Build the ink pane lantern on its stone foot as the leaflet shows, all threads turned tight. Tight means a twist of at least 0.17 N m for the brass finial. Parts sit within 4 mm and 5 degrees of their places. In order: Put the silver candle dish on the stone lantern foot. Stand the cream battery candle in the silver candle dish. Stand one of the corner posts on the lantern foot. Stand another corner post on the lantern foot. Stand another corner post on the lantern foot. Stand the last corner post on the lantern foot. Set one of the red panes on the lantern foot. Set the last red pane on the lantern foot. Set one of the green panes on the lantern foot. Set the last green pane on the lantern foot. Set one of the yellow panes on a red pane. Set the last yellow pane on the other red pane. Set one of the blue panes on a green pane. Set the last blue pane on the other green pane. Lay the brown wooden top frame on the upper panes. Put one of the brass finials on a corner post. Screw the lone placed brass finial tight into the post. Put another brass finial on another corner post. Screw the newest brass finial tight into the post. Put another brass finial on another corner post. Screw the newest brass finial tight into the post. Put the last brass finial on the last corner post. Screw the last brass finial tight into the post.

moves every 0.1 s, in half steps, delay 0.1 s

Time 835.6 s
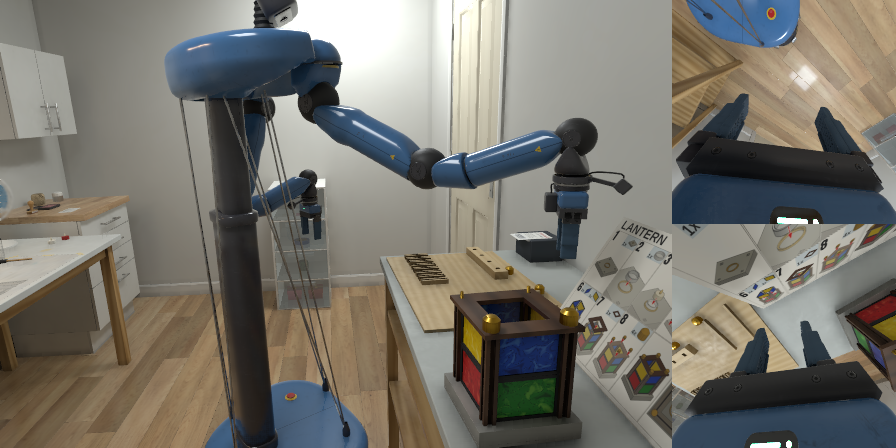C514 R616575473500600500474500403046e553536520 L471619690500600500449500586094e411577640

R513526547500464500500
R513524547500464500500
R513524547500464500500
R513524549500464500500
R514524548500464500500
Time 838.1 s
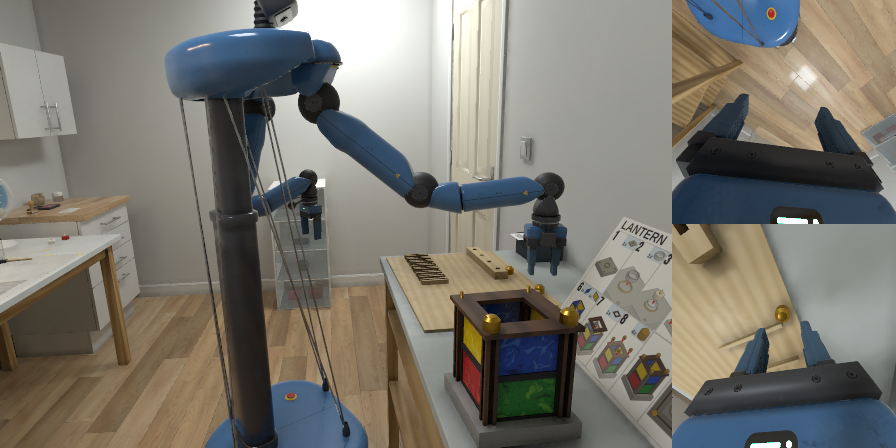C514 R634611536500600500599500486046e556551553 L471619690500600500449500586094e411577640

R500520506
R500510500
hold
hold
hold
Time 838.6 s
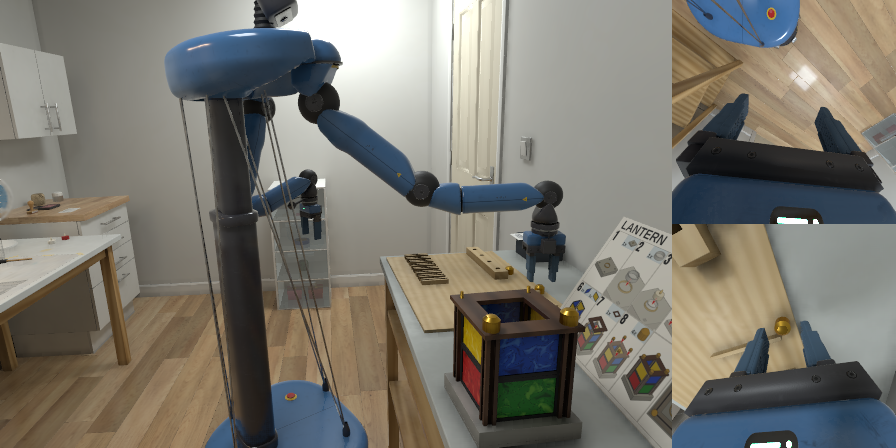C514 R635615537500600500599500489046e557551553 L471619690500600500449500586094e411577640

hold
hold
hold
R500500503
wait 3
R496516501500498500500
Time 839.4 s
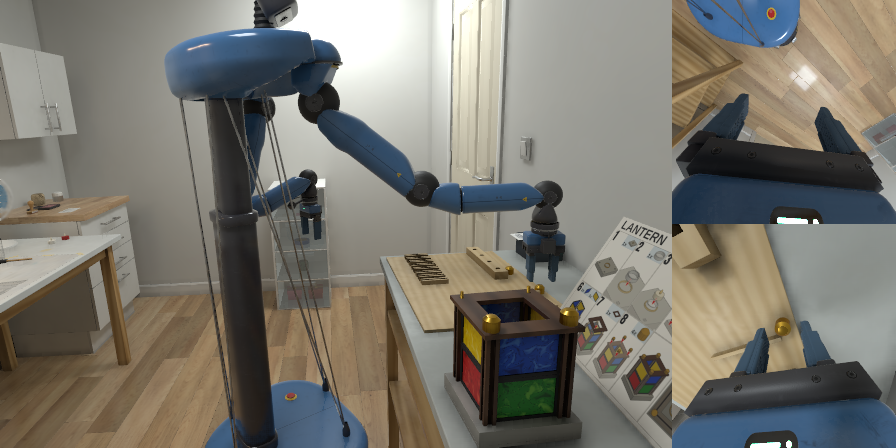C514 R635615538500600500599500489046e557551554 L471619690500600500449500586094e411577640

R494532503
R497538503
R501532501
R500518500
hold
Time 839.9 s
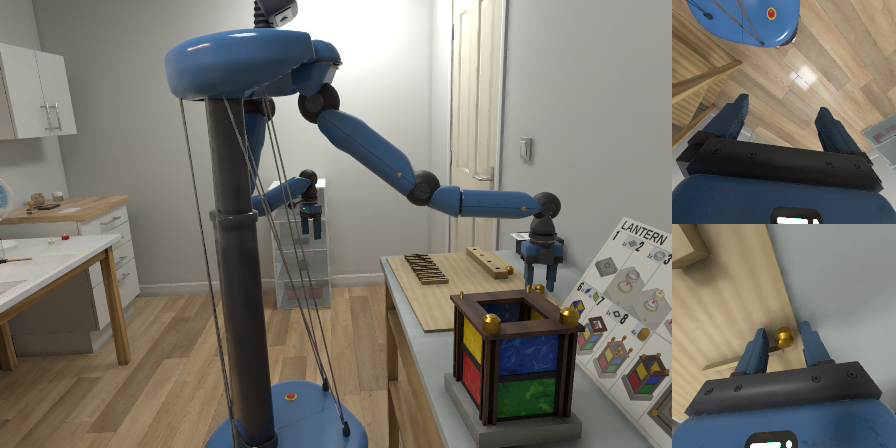C514 R634623538500600500600500490046e557551554 L471619690500600500449500586094e411577640

R500500500
R500500500499500499460
R500498500499500499460
R500500500500500500460
R500500500
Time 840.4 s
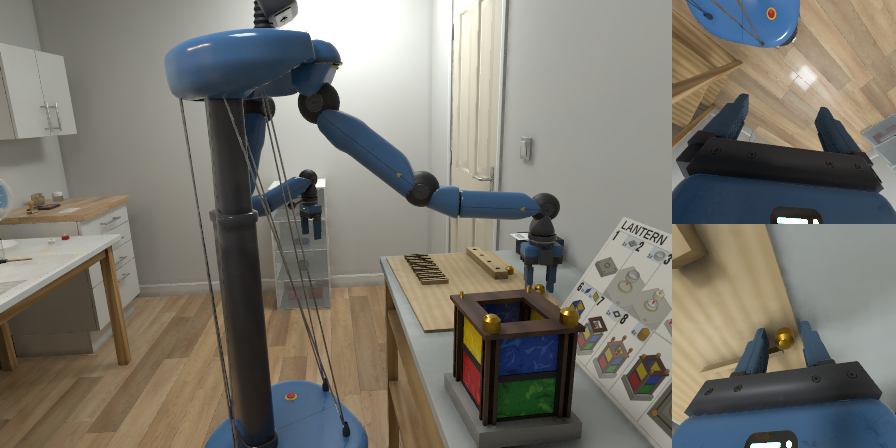C514 R634623538500600500600500490033e557551554 L471619690500600500449500586094e411577640

R500500500500500500466
hold
hold
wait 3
R499470499500498500500
R496442493500496500500
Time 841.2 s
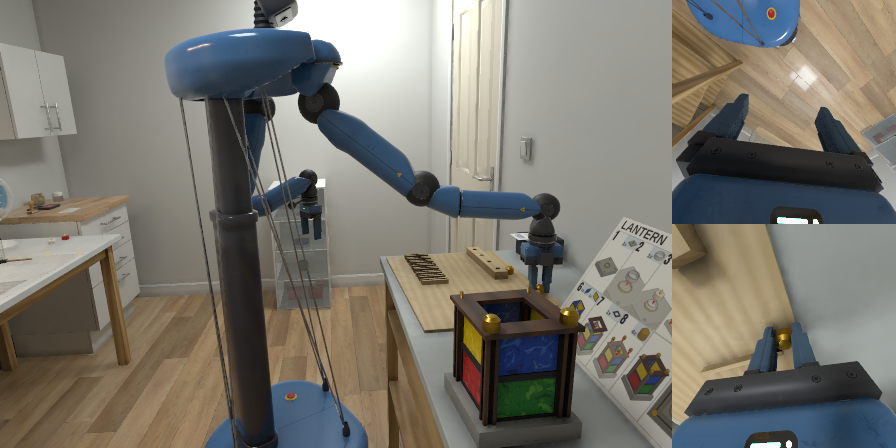C514 R634621538500600500600500491024e556552554 L471619690500600500449500586094e411577640

R487432473500486500500
R476432453501474501500
R470444442501466501500
R468458438500464500500
R468468438499464501500
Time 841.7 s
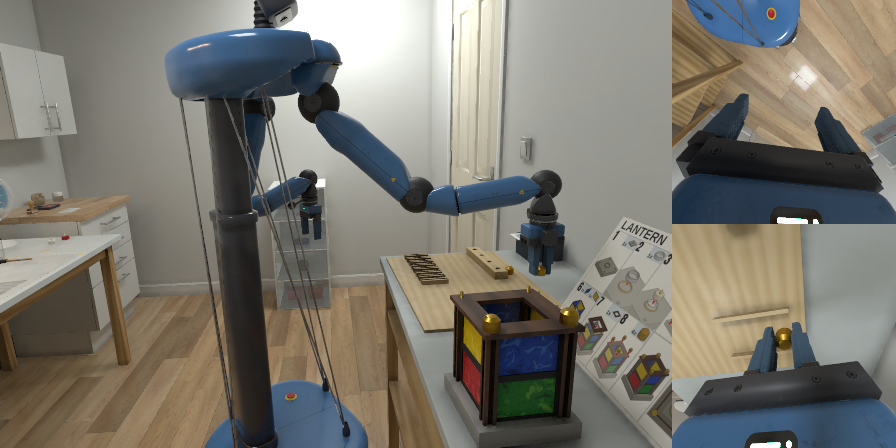C514 R628605526501600500599499515024e552555549 L471619690500600500449500586094e411577640

R470468439499464501500
R473468442500462500500
R473470442500462500500
R473472442499464501500
R474474444499464501500
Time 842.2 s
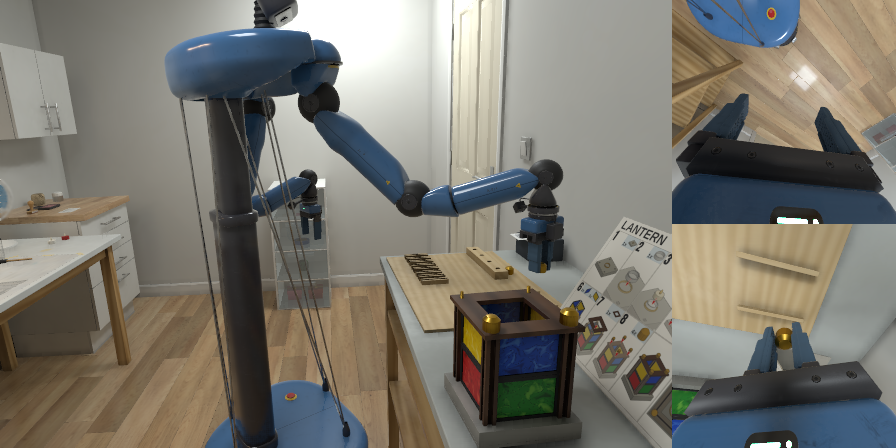C514 R620596509500600500587500549024e549555541 L471619690500600500449500586094e411577640

R477476446500464500500
R478476448500464500500
R478478448500464500500
R477478449500464500500
R480480452500464500500
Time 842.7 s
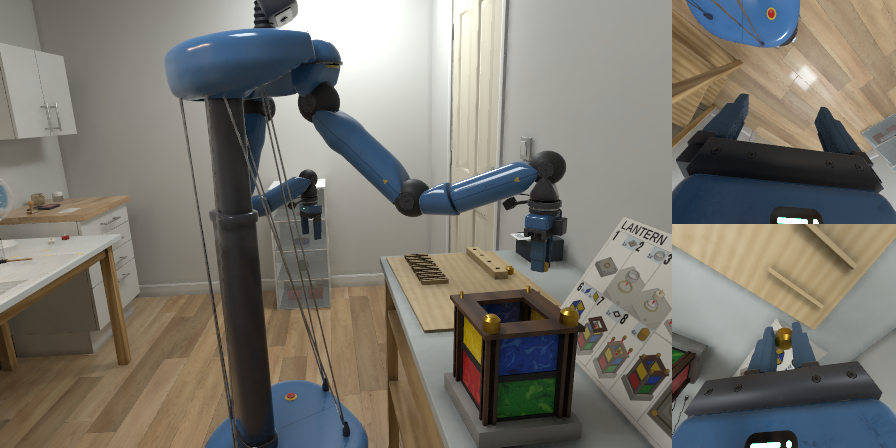C514 R614590495500600500565500576024e547553533 L471619690500600500449500586094e411577640

R481484453500462500500
R483486455499462501500
R484488456499464501500
R484490459500464500500
R484490459500464500500
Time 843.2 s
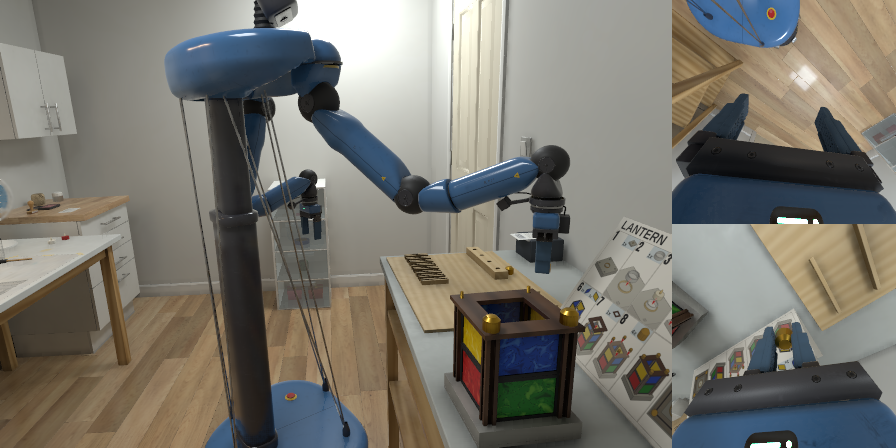C514 R609587482500600500534500594024e546549527 L471619690500600500449500586094e411577640

R486490458499464499500
R484490459499464499500
R481488459500464500500
R480486458500464500500
R480486458500464500500
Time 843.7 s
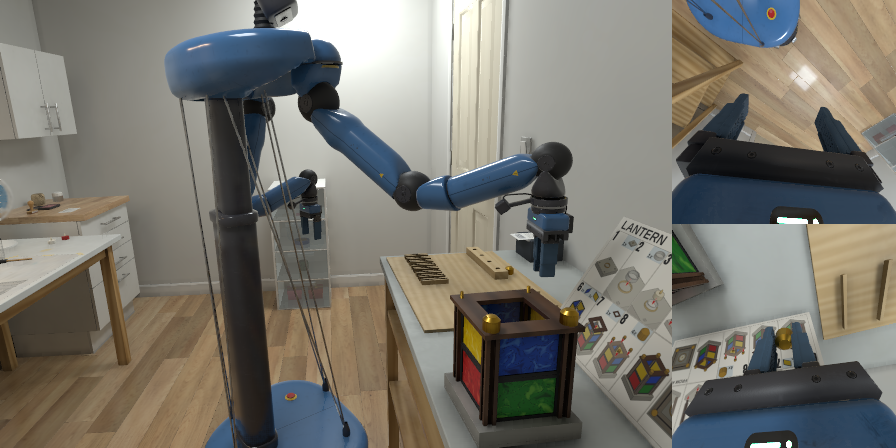C514 R604584470500600500500500600024e545546520 L471619690500600500449500586094e411577640

R479488459500462500500
R477486458500462500500
R476484456500464500500
R476482456500464500500
R473482456500464500500
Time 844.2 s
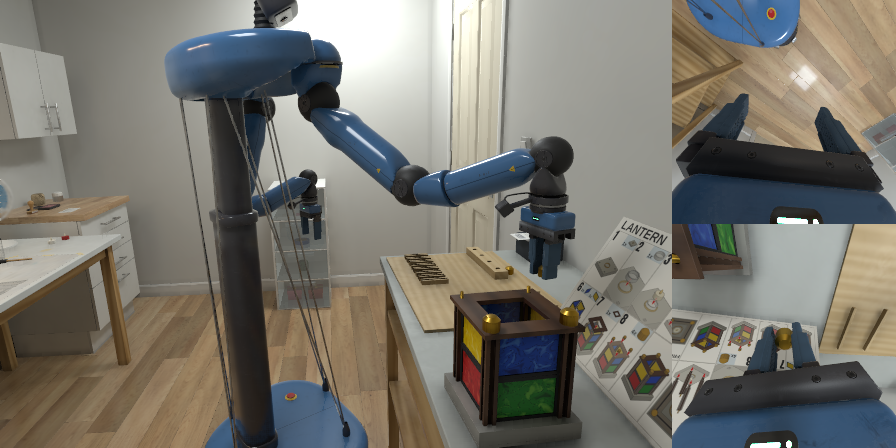C514 R598580458500600500465500594024e543541513 L471619690500600500449500586094e411577640

R473484456500464500500
R473482456497464500500
R473482456497464500500
R470480456500464500500
R471480458500466500500
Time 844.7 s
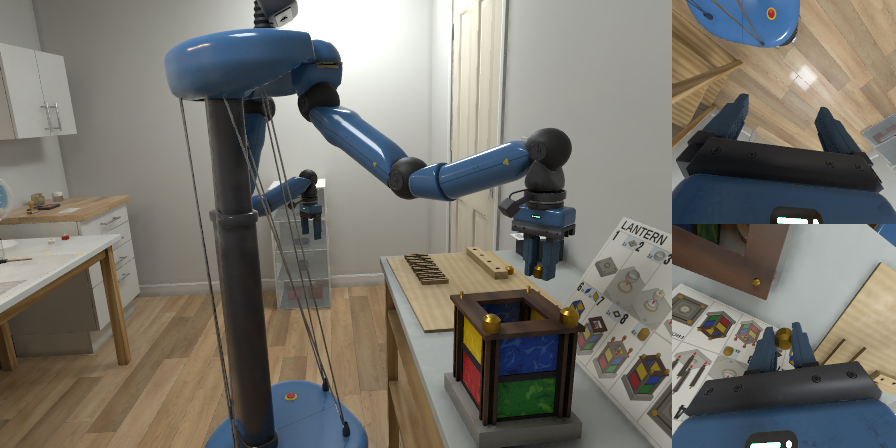C514 R590576446500600500435500576024e540535506 L471619690500600500449500586094e411577640

R473482459500468500500
R476488468500472500500
R481490476500480500500
R489498483500486500500
R493502490500492500500
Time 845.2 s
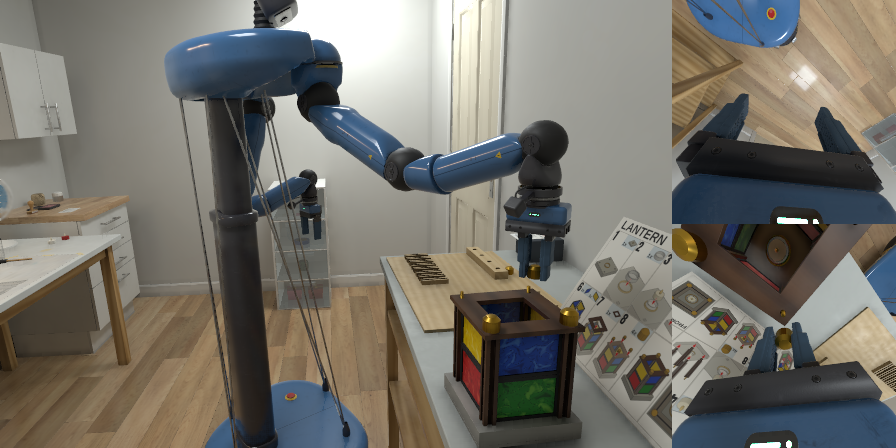C514 R585573437500600500419500558024e538530501 L471619690500600500449500586094e411577640

R497502497500496500500
hold
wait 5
R497500497
R494500494
R493500493
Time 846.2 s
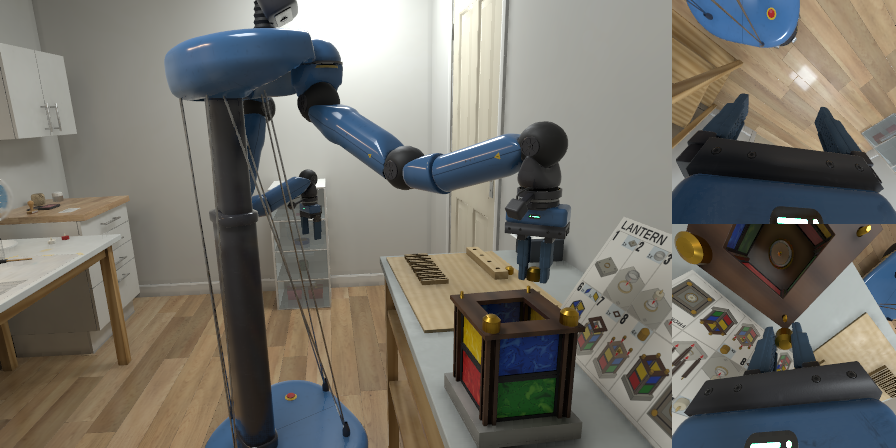C514 R584574437500600500418500557024e538529500 L471619690500600500449500586094e411577640

R491502494
R491502494
R491500494
R493500493
R493500493
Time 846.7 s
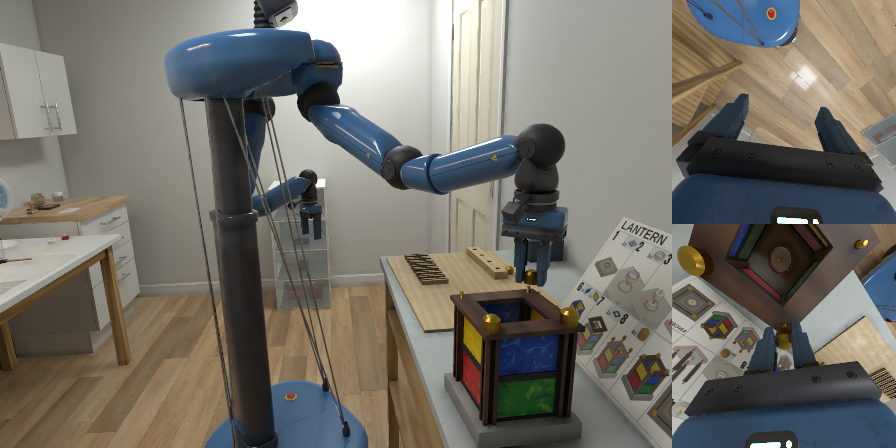C514 R582574435500600500418500557024e537529499 L471619690500600500449500586094e411577640

R494502494
R496504496
R496506499
R497508500
R500510500
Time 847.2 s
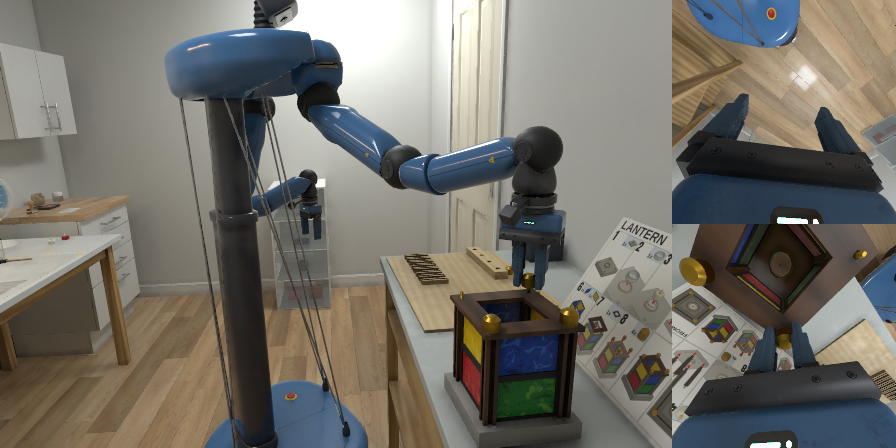C514 R581576434500600500418500557024e536529499 L471619690500600500449500586094e411577640

R500510500
R500506500
hold
hold
R500502500500502500514
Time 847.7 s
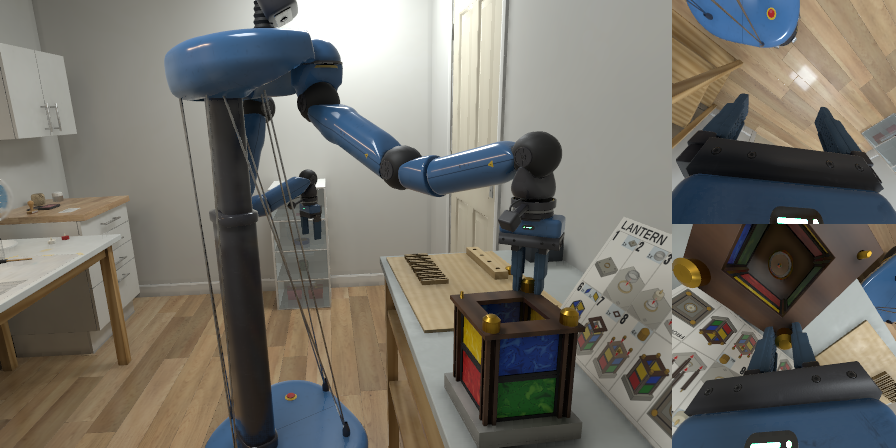C514 R581577434500600500418500557024e536529499 L471619690500600500449500586094e411577640

hold
R500502500500500500500
hold
hold
hold
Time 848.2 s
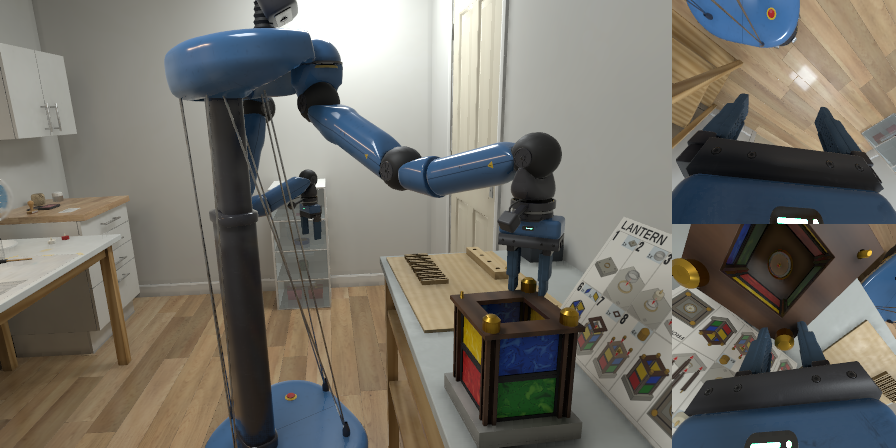C514 R581578434500600500418500557038e536530499 L471619690500600500449500586094e411577640

R503498503
R504496507
R504496507500500500462
hold
hold
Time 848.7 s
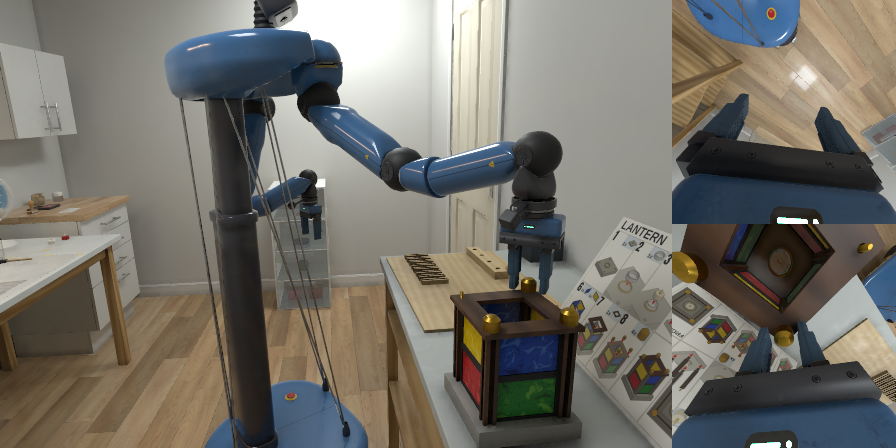C514 R581577435500600500418500557036e536530500 L471619690500600500449500586094e411577640

hold
hold
hold
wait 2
R500500500500544500500
R500500500499590501500
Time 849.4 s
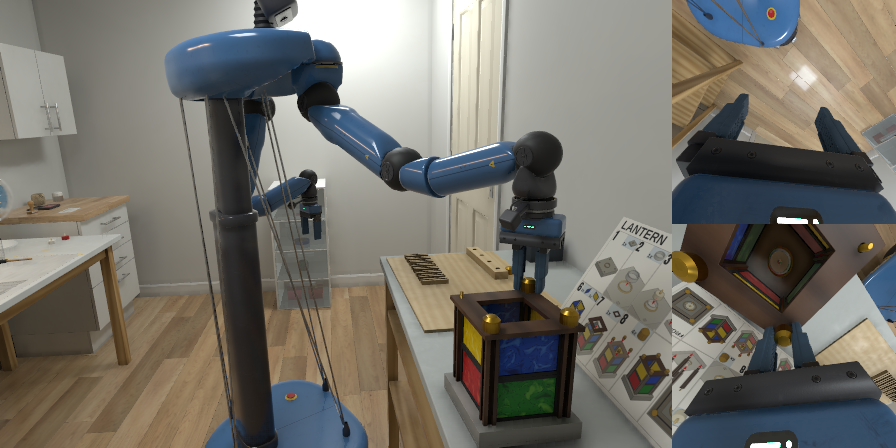C514 R581577435500600500427500568024e536530500 L471619690500600500449500586094e411577640

R499500501499604501500
R499500501500604500500
R499500499500604500500
R499500499500604500500
R499500501500604500500
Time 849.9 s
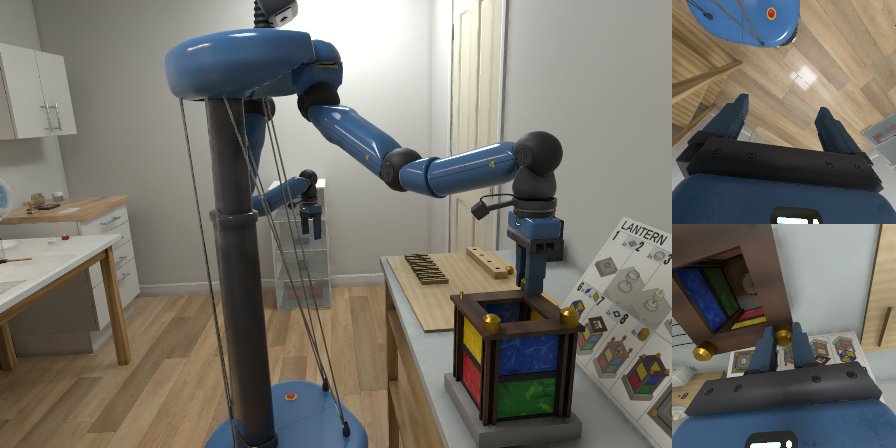C514 R581577434500600500518500598024e536530500 L471619690500600500449500586094e411577640

R499500501500604500500
R499500501500606500500
R499500501500606500500
R499500501500604500500
R500500500500604500500
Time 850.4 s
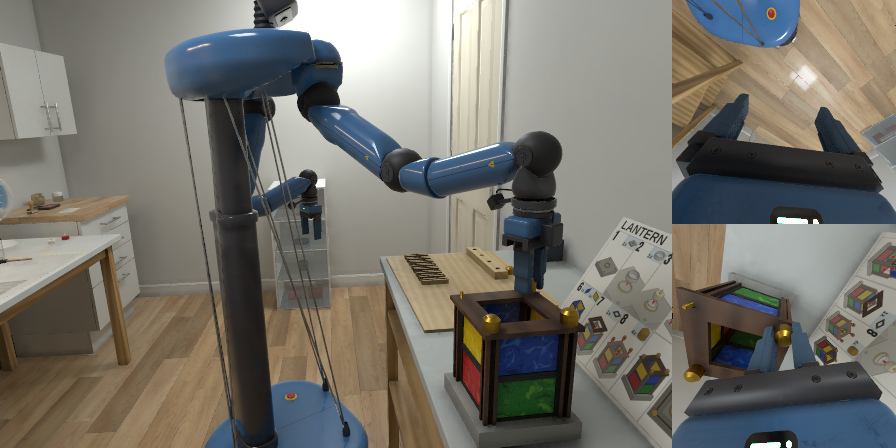C514 R581577434500600499592500538024e536531500 L471619690500600500449500586094e411577640

R501500501500604500500
R501500501500606500500
R501500501500606500500
R501500501500604500500
R501500501500604500500
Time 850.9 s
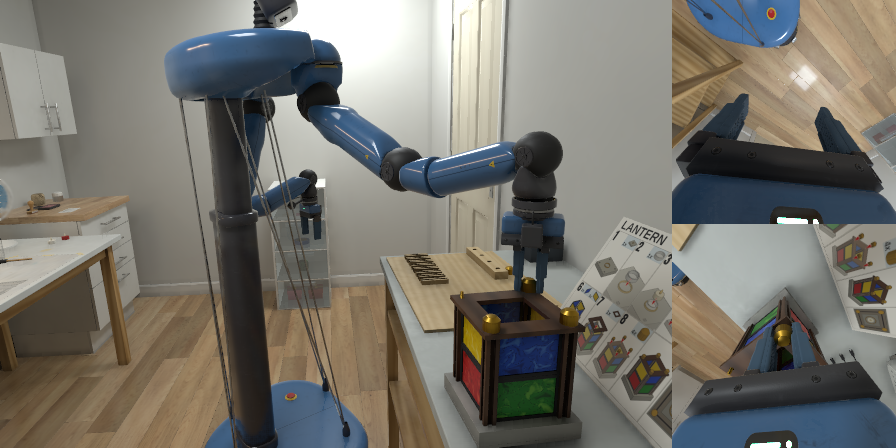C514 R581577434500600500582500442024e536530500 L471619690500600500449500586094e411577640

R501500501500604500500
R501500501500604500500
R500500500500606500500
R500500500499606499500
R500500500499604499500
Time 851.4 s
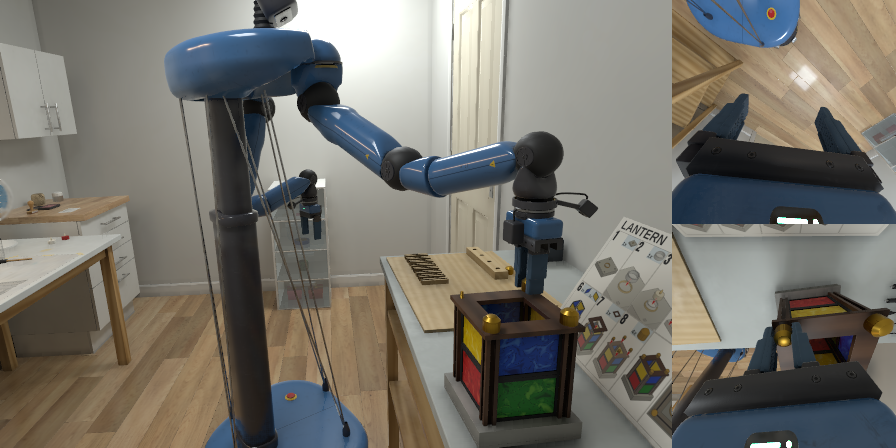C514 R581577435500600500495500400024e536530500 L471619690500600500449500586094e411577640

R500500500500604500500
R500500500500598500510
R500500500500558500509
R500500500500514500500
R500500500500494500500
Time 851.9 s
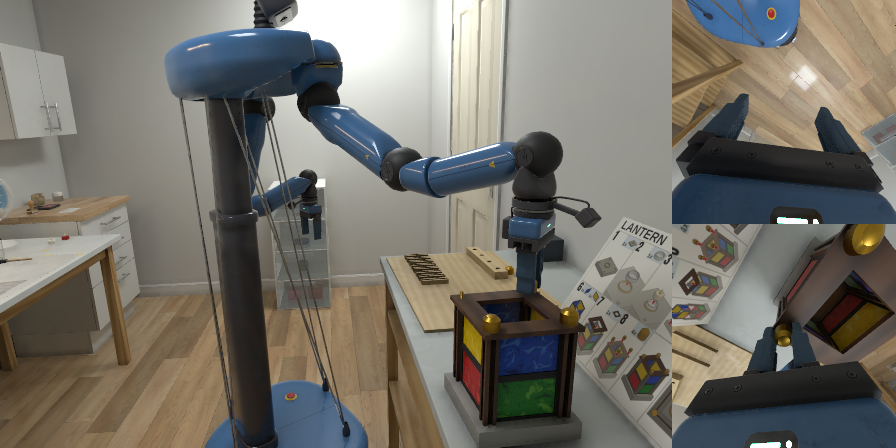C514 R581577435500600500436500423034e536530500 L471619690500600500449500586094e411577640

R500500500500482500500
R500498500500448500500
R500498500500414500500
R500498500500398500500
R500498500500394500500
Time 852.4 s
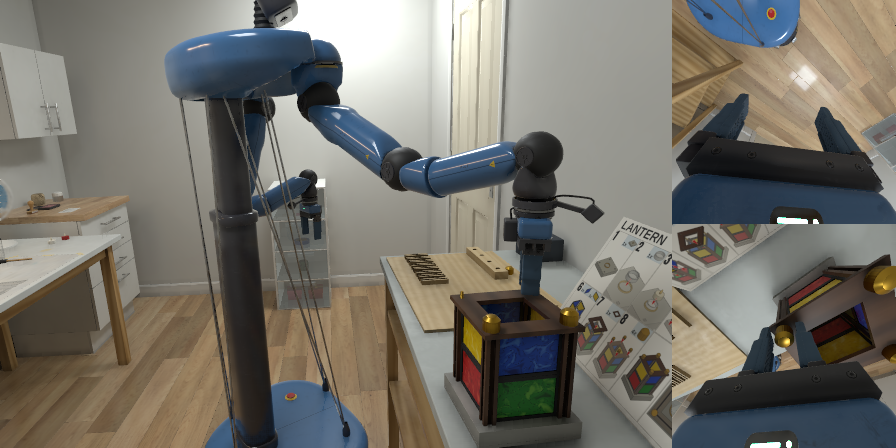C514 R581577435500600500489500401033e536530500 L471619690500600500449500586094e411577640

R500498500500394500500
R499500501500394500500
R499500501500394500500
R500498500500396500500
R500498500500396500500
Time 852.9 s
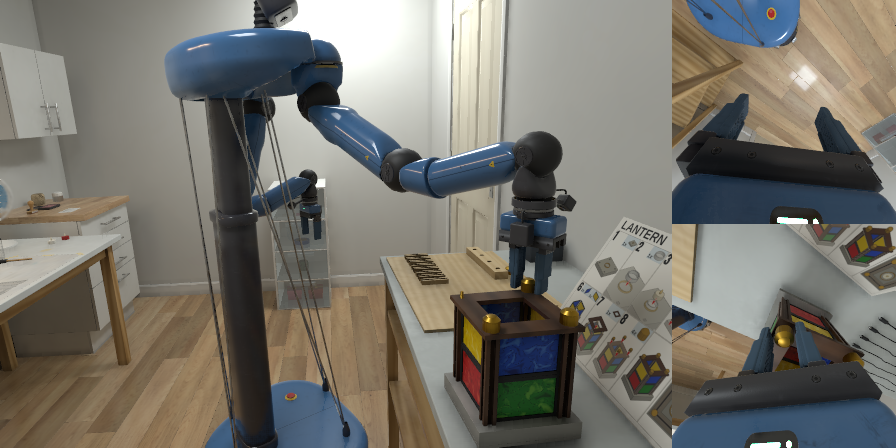C514 R581577435500600499578500438033e536531500 L471619690500600500449500586094e411577640

R500500500500394500500
R500500500501394501500
R500500500501394501500
R500498500500394500500
R499500501500394500500
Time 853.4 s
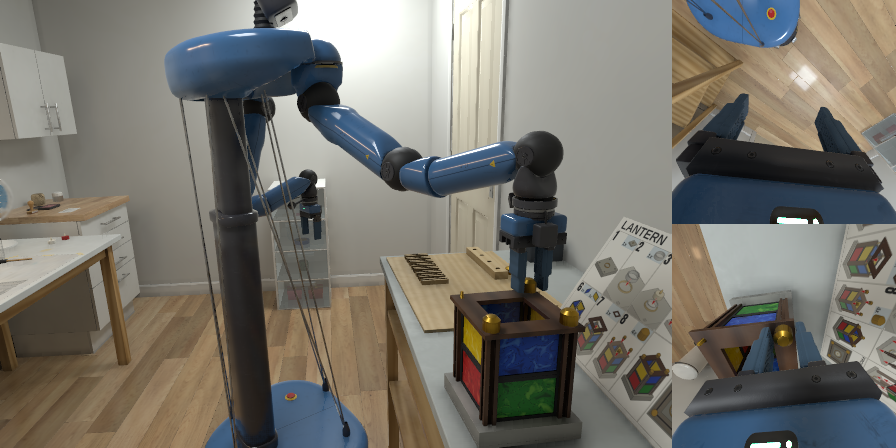C514 R581577435500600500594500534033e536530500 L471619690500600500449500586094e411577640

R499500501500394500500
R500498500500396500500
R500498500500396500500
R500500500500394500500
R500500500500394500500
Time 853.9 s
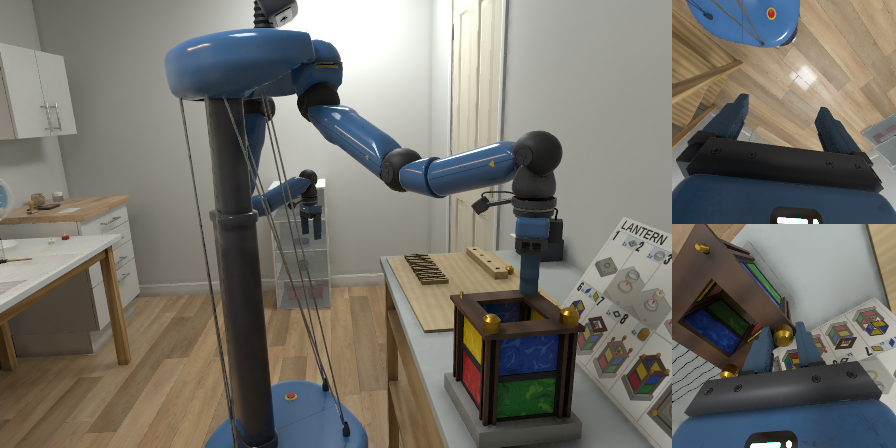C514 R581577435500600500521500598033e536531500 L471619690500600500449500586094e411577640

R500498500500394500500
R500498500500394500500
R500500500500394500500
R500500500500394500500
R500500500500394500500
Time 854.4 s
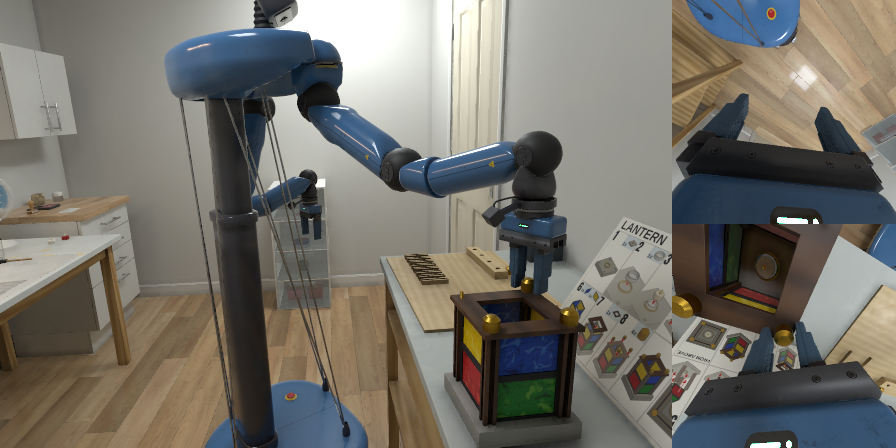C514 R581577435500600500428500569033e536530500 L471619690500600500449500586094e411577640

R500498500500396500500
R500498500500394500467
R499500501500394500500
R499500501500402500500
R500500500500438500500
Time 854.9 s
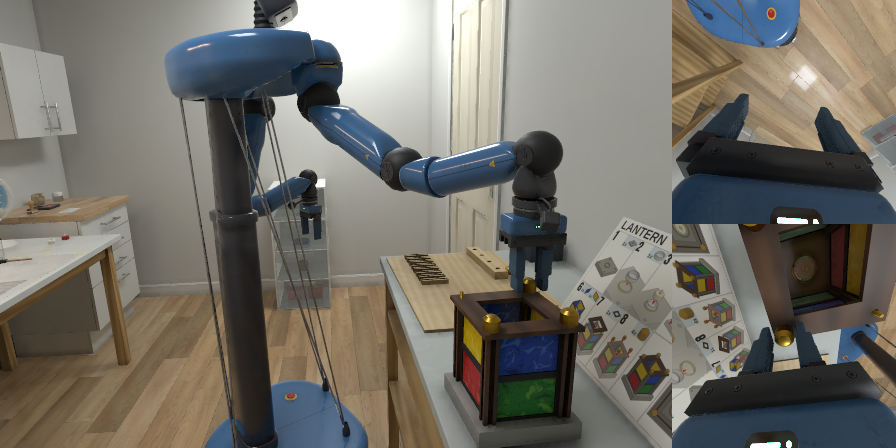C514 R581577435500600500402500478024e536530500 L471619690500600500449500586094e411577640

R500498500500476500500
hold
hold
R500500500500546500500
R500500500499592499500
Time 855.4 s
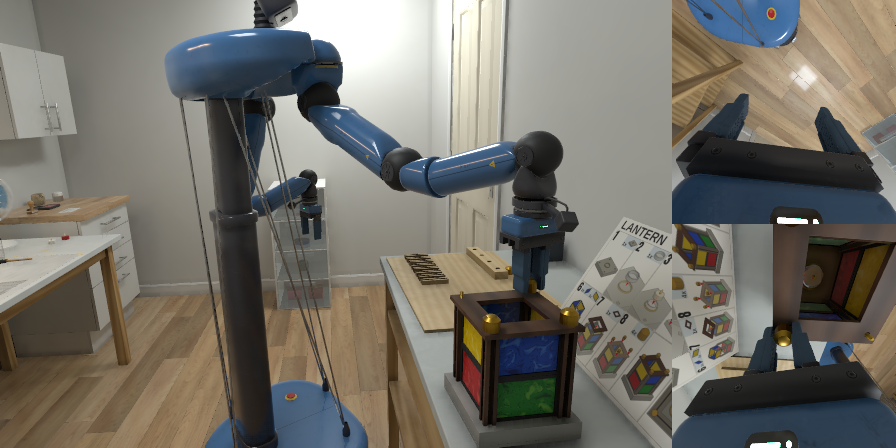C514 R581577435500600500402500482024e536530500 L471619690500600500449500586094e411577640

R500500500500606500500
R500500500500606500500
R500500500500606500500
R500500500500606500500
R500500500500608500500
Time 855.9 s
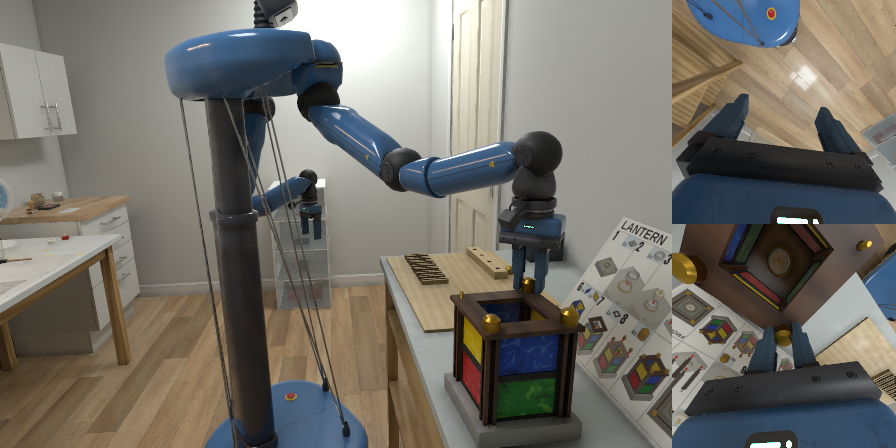C514 R581577435500600500433500574024e536530500 L471619690500600500449500586094e411577640

R500500500500608500500
R500500500500608500500
R500500500500606500500
R500500500500606500500
R499500501500608500500
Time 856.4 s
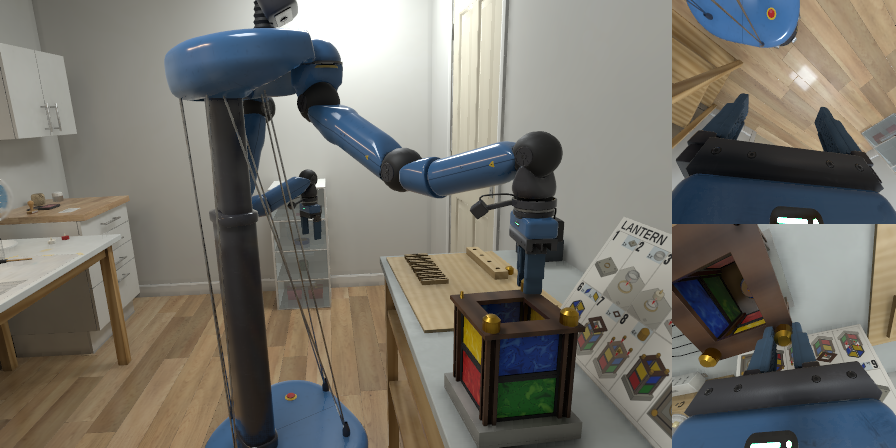C514 R581577434500600500529500596024e536531500 L471619690500600500449500586094e411577640

R499500501500608500500
R499500501501608501500
R499500501501608501500
R499500501500608500500
R499500501500606500500
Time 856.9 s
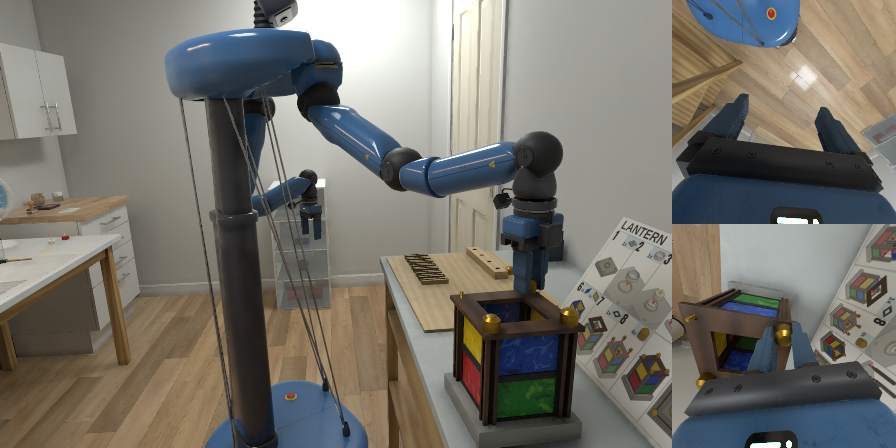C514 R581577434500600500597500525024e536530500 L471619690500600500449500586094e411577640

R500500500500608500500
R501500501500608500500
R501500501500606500500
R501500501500606500500
R501500501500608500500
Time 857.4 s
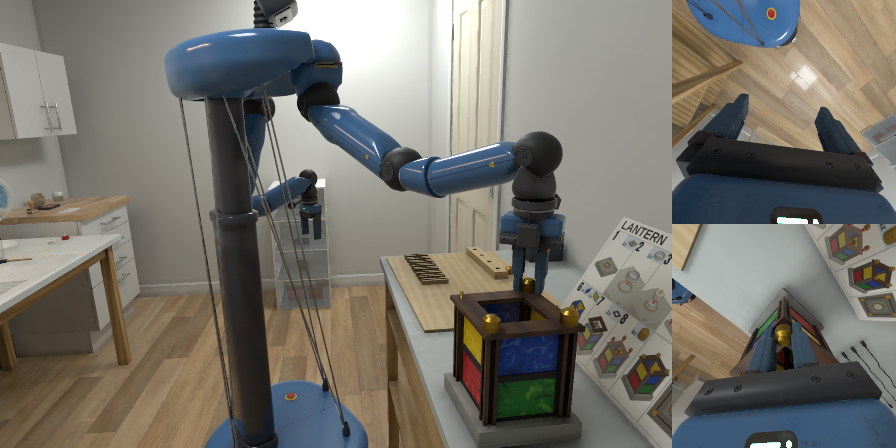C514 R581577434500600500571500430024e536530500 L471619690500600500449500586094e411577640

R501500501500608500500
R500500500500608500500
R500500500500608500500
R500500500500606500500
R500500500500606500500
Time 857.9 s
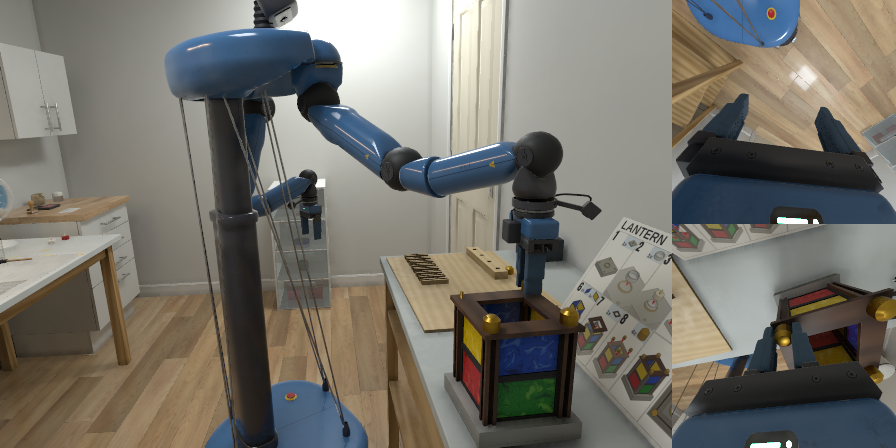C514 R581577435500600500477500403024e536530500 L471619690500600500449500586094e411577640

R500500500500600500510
R500500500500560500509
R500500500500516500500
R500500500500494500500
R500498500500482500500
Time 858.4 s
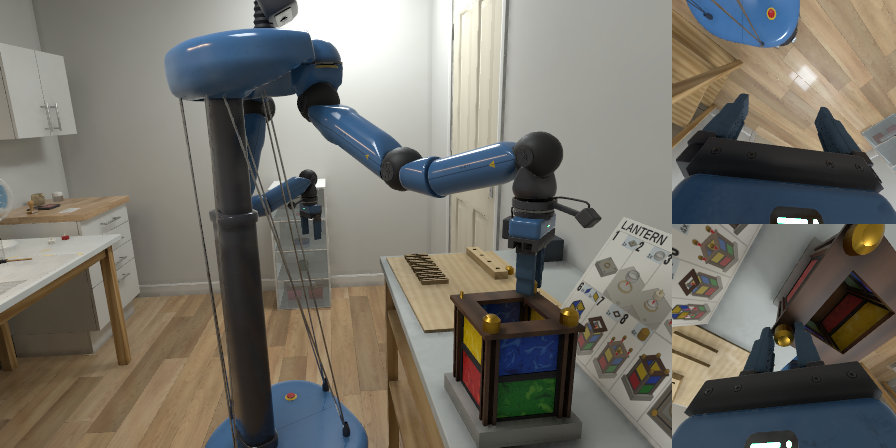C514 R581577435500600500437500422034e536530500 L471619690500600500449500586094e411577640

R500498500500448500500
R500498500500412500500
R499500501500398500500
R499500501500396500500
R500500500500394500500
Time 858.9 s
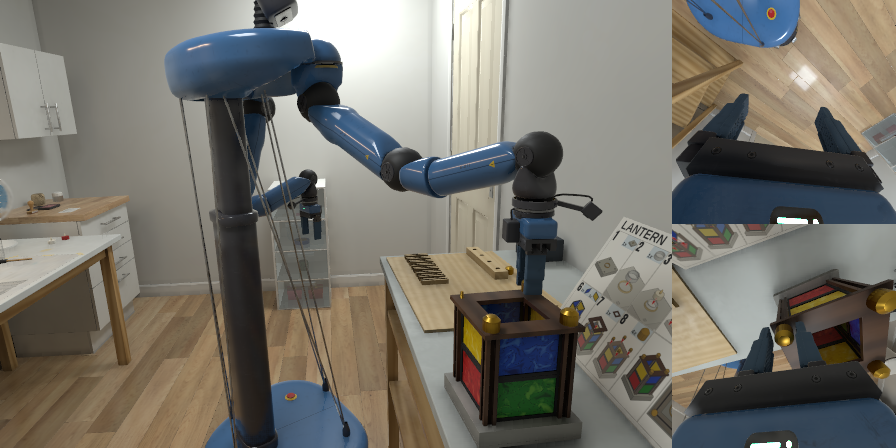C514 R581577435500600500509500400033e536531500 L471619690500600500449500586094e411577640

R500498500500394500500
R500498500501394499500
R500500500501394499500
R500500500500396500500
R500500500500396500500
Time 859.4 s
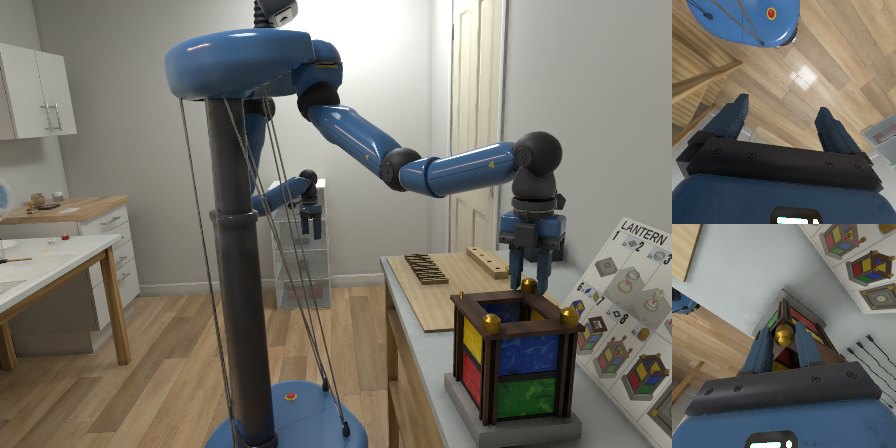C514 R581577435500600500589500455033e536530500 L471619690500600500449500586094e411577640

R500498500500394500500
R500498500500394500500
R500500500500394500500
R500500500500394500500
R499500501500396500500
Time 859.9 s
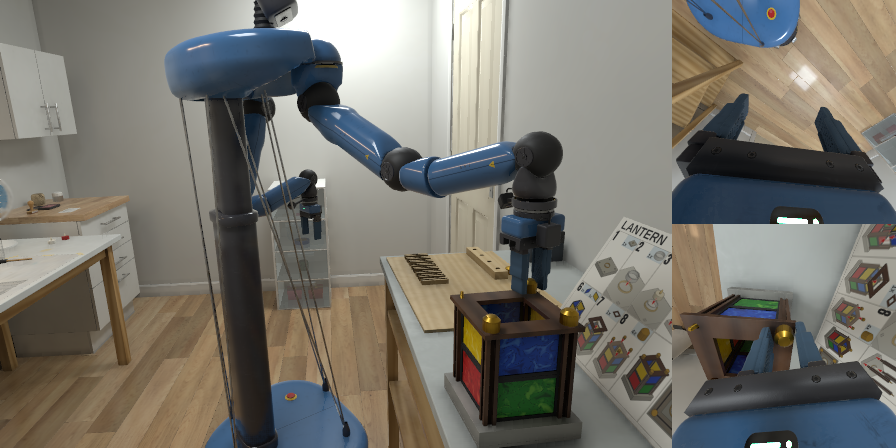C514 R581577434500600500585500552033e536530500 L471619690500600500449500586094e411577640

R499500501500396500500
R500500500500394500500
R500498500500394500500
R500498500500394500500
R500500500500394500500
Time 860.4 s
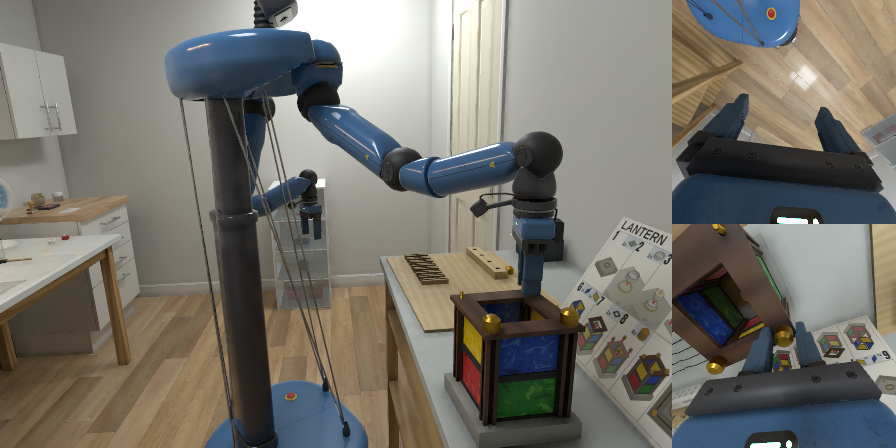C514 R581577435500600500501500600033e536530500 L471619690500600500449500586094e411577640

R500500500500394500500
R500500500500394500500
R500498500500394500500
R500498500500394500500
R500500500500396500500
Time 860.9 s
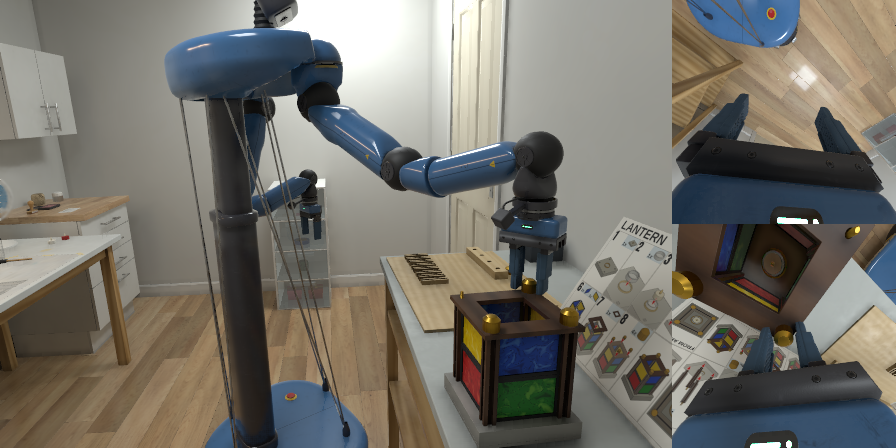C514 R581577435500600500415500553033e537530500 L471619690500600500449500586094e411577640

R499500501500396500467
R499500501500394500500
R500500500500402500500
R500498500500438500500
R500498500500476500500
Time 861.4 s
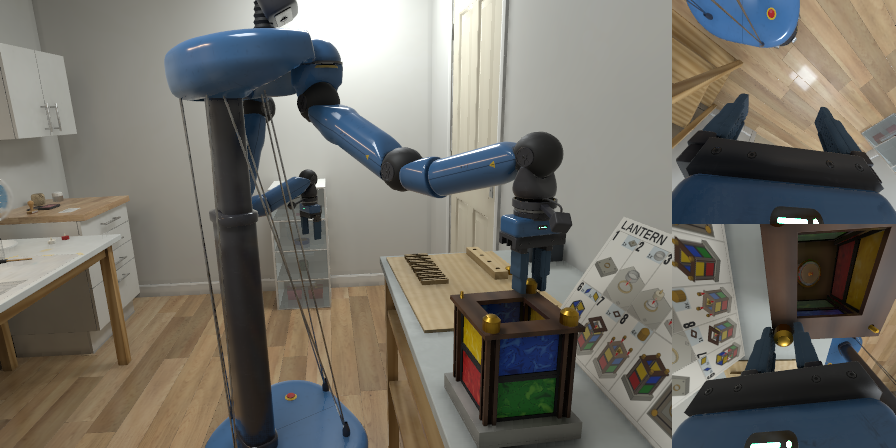C514 R581577435499600500404499470024e537530500 L471619690500600500449500586094e411577640

hold
hold
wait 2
R500498500500546500500
R500498500499590499500
R500498500499604499500
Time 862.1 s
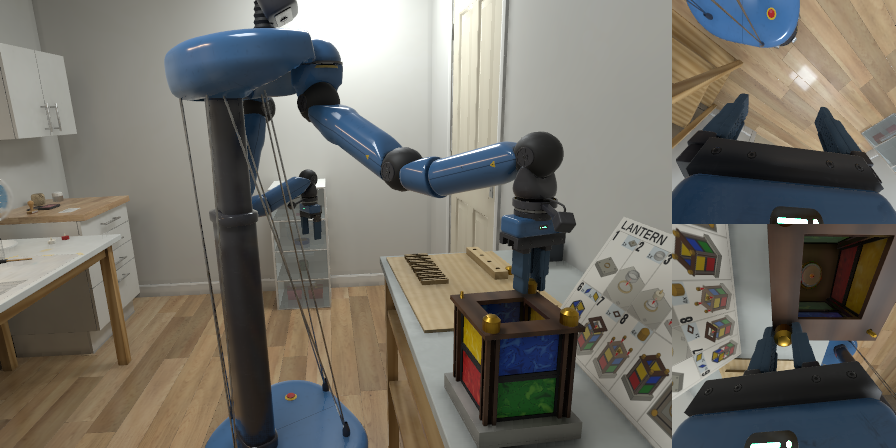C514 R581577435499600500400499492024e536530500 L471619690500600500449500586094e411577640

R500498500500606500500
R500498500500608500500
R500498500500608500500
R500498500500608500500
R499498501500608500500
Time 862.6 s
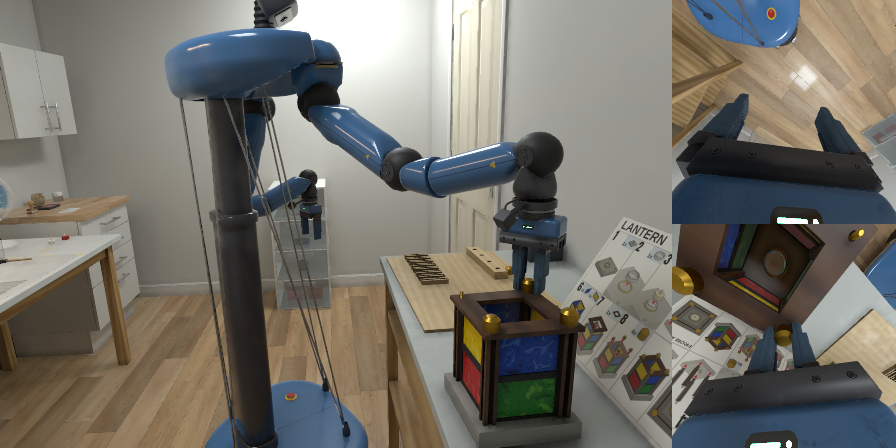C514 R581577435500600500441500581024e537530500 L471619690500600500449500586094e411577640

R499498501499608499500
R499498501499606499500
R500498500500606500500
R500498500500606500500
R499498501500608500500
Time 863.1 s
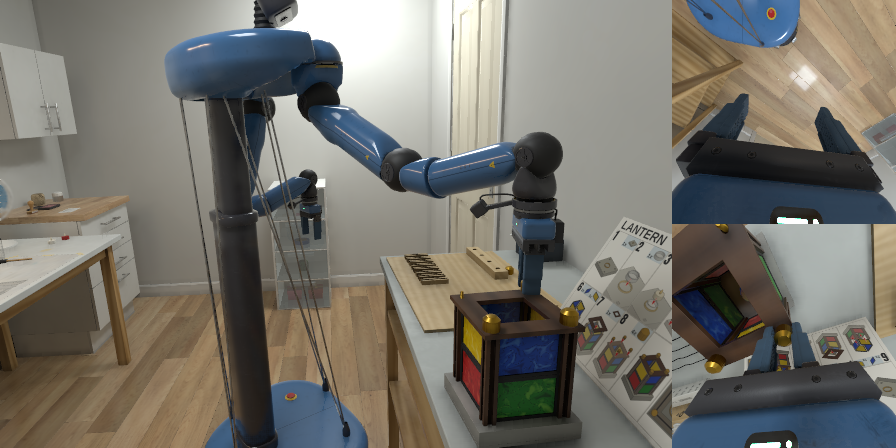C514 R581577434500600500538500592024e536530500 L471619690500600500449500586094e411577640

R499498501500608500500
R499498501500608500500
R499498501500606500500
R499498501500606500500
R500498500500608500500
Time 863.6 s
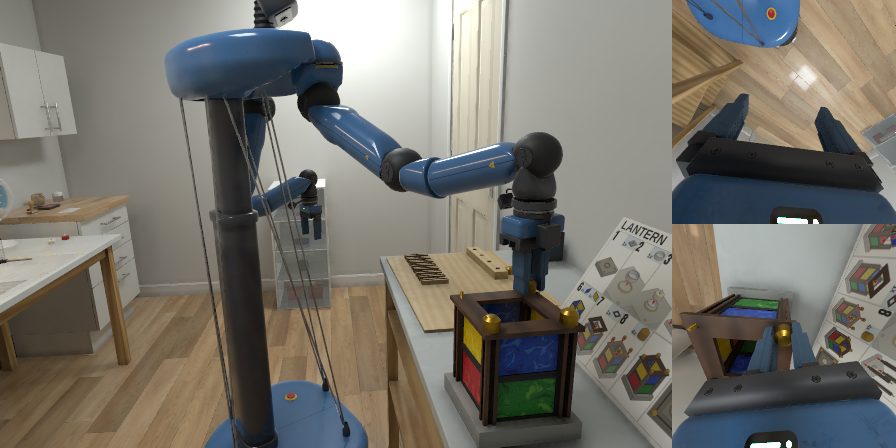C514 R581577434500600500599500515024e536531500 L471619690500600500449500586094e411577640

R501498501500608500500
R501498501500608500500
R501498501500608500500
R500498500500606500500
R499498501500606500500
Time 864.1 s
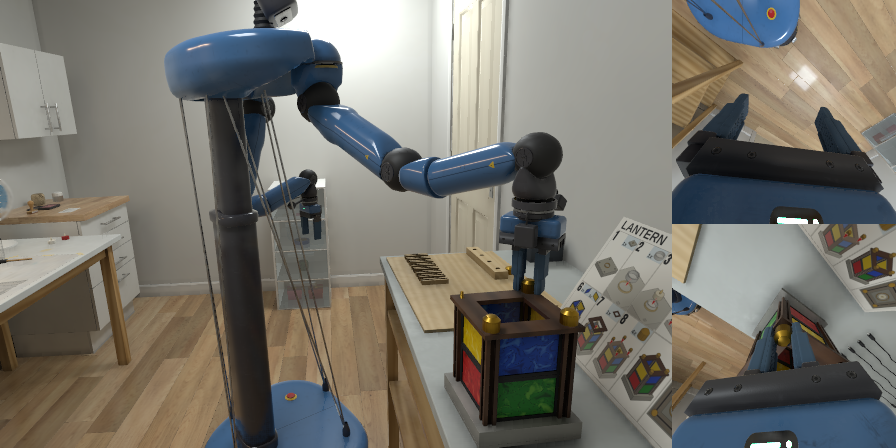C514 R581577434500600500563500423024e536530500 L471619690500600500449500586094e411577640

R499498501500608500500
R500498500500608500500
R500498500500606500500
R500498500500606500500
R500498500500600500510
